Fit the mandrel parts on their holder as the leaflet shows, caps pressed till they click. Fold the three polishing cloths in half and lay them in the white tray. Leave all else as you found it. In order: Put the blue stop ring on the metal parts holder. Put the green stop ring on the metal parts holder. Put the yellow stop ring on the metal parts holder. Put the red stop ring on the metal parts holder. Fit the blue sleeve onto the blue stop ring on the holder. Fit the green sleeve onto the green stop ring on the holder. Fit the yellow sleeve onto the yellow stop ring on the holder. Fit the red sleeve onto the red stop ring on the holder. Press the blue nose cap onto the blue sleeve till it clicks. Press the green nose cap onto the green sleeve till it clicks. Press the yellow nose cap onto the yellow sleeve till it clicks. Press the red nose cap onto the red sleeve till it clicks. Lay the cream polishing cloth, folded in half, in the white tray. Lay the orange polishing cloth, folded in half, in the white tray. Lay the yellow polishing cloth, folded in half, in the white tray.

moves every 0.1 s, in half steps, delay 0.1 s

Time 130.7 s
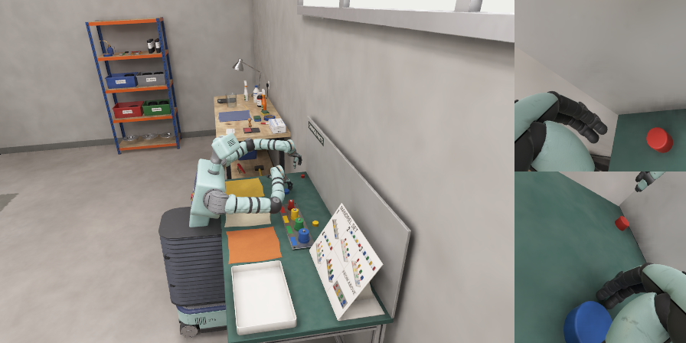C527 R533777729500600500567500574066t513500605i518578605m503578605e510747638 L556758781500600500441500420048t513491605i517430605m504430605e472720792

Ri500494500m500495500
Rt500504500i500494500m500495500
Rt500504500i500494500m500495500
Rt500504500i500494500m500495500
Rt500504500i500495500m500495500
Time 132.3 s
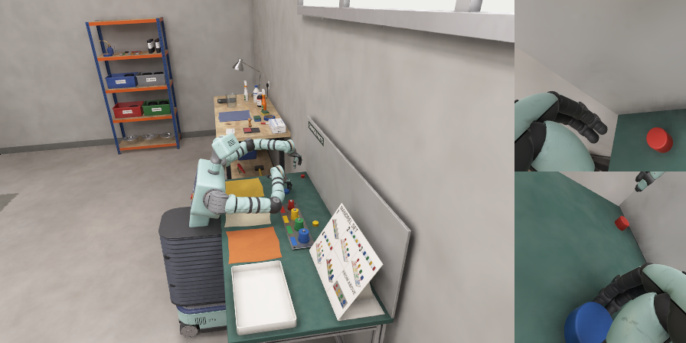C527 R533777729500600500567500574038t513512604i518562605m503563605e510747638 L556758781500600500441500420048t513491605i517430605m504430605e472720792

hold
hold
hold
R497482497
R497466497
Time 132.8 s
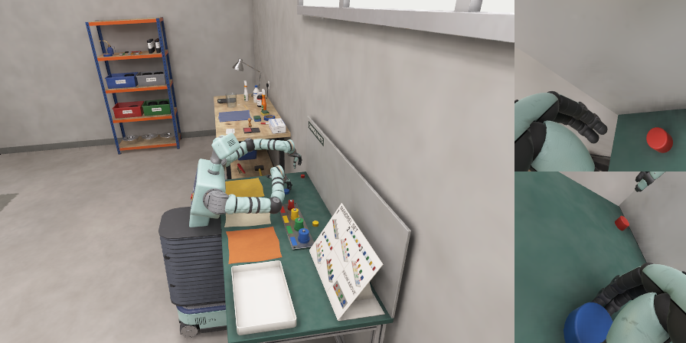C527 R533777729500600500567500574038t513512604i518562605m503562605e510747638 L556758781500600500441500420048t513491605i517430605m504430605e472720792

R499448497
R500436494500502500500
R500432479500504500500
R502432463500506500500
R502450442500512500500
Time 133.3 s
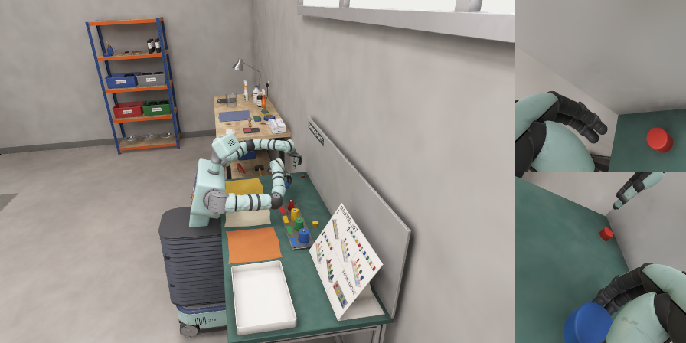C527 R533764727500600500568500573038t513512604i518562605m503562605e512739638 L556758781500600500441500420048t513491605i517430605m504430605e472720792

R506468424500518500500
R506478416500520500500e510498436
R507482414500522500500
R506484411499520502500
R508486412497520501500
